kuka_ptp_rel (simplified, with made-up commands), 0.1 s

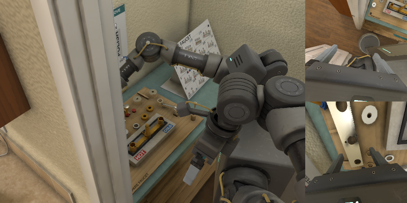R joints 102 10 -128 79 -56 7 -86, 634 -164 88, 18 -7 -98, -90 39 -19, 79. L joints 15 144 67 130 -70 78 160, 196 244 553, 21 2 -98, -36 -93 -10, 110. Torso joints 754. Base. Camera 217 658 1129, 16 -70 -69, -98 -21 0

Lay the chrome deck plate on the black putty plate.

R: PTP_REL {A1 -1.36, A2 -0.55, A3 0.52, A4 -2.50, A5 -0.34, A6 -0.45, A7 -1.37}
L: PTP_REL {A1 0.18, A2 0.26, A3 -0.23, A4 -0.37, A5 -0.41, A6 0.14, A7 -0.67}
SET_torso({t1 -1.6})
